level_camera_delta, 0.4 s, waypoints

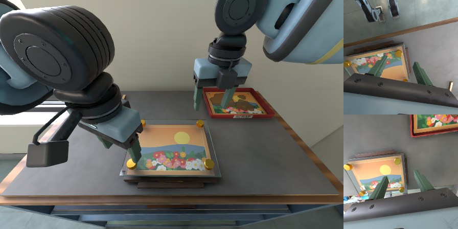R 110 222 270, 1 100 0, 99 -1 10, 70. L -113 250 146, -2 100 0, -91 -2 42, 70. Base. Head 0 44. Camera 395, 0 69 72, 100 0 0

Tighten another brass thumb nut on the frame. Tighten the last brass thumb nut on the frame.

R528477455499433499500 L479467500502412500500 B500500500 E499500
